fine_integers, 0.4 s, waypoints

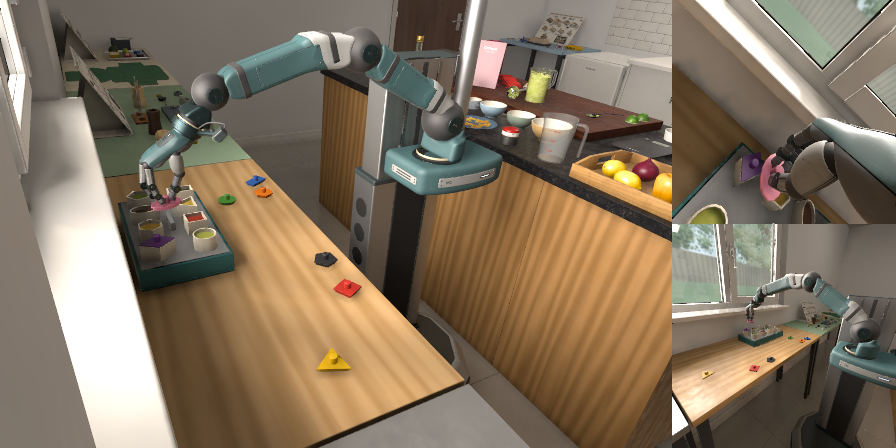R 71 -749 182, 1 -1 -100, -2 -100 1, 8, tips 15 34 124, 24 56 125, 6 58 126. Base. Camera 1041 -908 643, -75 45 -48, 49 87 5
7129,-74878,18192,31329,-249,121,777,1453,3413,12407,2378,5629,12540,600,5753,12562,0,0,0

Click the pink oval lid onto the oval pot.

-2248,-76692,14847,31188,-2134,85,0,1410,4109,12212,2319,5347,12439,653,5427,12424,-16,0,-7
